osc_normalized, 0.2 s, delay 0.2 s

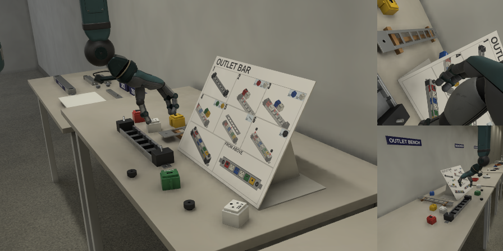R 515 -91 986, 14 -29 -95, 98 16 9, 63, tips 15 8 124, 24 86 125, 6 86 125. Base. Camera 61 -1153 1343, 43 84 -32, 88 -47 -6

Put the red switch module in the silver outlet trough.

[0.042, 0.328, -0.046, -0.099, -0.048, 0.286, -0.33, 0.000, 0.000, 0.000, 0.000, 0.000, 0.000, 0.000, 0.000, 0.000, 0.000, 0.000, 0.000]
